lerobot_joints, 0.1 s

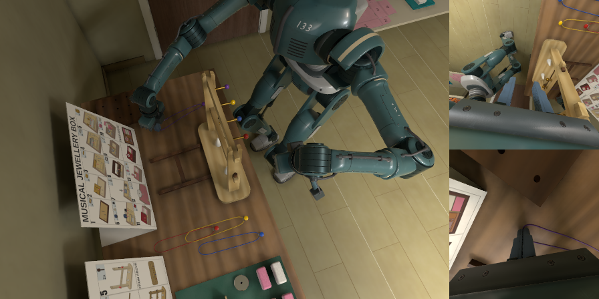R joints 64 10 -63 43 57 -85 -95, 600 -134 12, 0 0 -100, -83 -56 0, 0. L joints 86 74 -62 99 119 -109 -77, 379 342 313, -15 -39 -91, 93 -37 0, 35. Torso joints 366. Base. Camera 702 549 1097, -23 -38 -90, -84 54 -2
{"right_j1.pos": 64.1, "right_j2.pos": 9.7, "right_j3.pos": -63.1, "right_j4.pos": 43.3, "right_j5.pos": 57.1, "right_j6.pos": -85.5, "right_j7.pos": -94.9, "right_grip.pos": 0, "left_j1.pos": 85.7, "left_j2.pos": 73.9, "left_j3.pos": -62.5, "left_j4.pos": 98.9, "left_j5.pos": 118.7, "left_j6.pos": -109.4, "left_j7.pos": -76.7, "left_grip.pos": 32, "t1.pos": 366.1, "forward.pos": 0.0, "left.pos": 0.0, "turn_left.pos": 0.0}

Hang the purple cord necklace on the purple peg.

{"right_j1.pos": 64.4, "right_j2.pos": 10.0, "right_j3.pos": -64.1, "right_j4.pos": 43.6, "right_j5.pos": 58.2, "right_j6.pos": -85.4, "right_j7.pos": -94.6, "right_grip.pos": 0, "left_j1.pos": 85.7, "left_j2.pos": 73.8, "left_j3.pos": -62.5, "left_j4.pos": 98.8, "left_j5.pos": 118.7, "left_j6.pos": -109.4, "left_j7.pos": -76.7, "left_grip.pos": 32, "t1.pos": 366.3, "forward.pos": -0.1, "left.pos": 0.1, "turn_left.pos": 0.0}
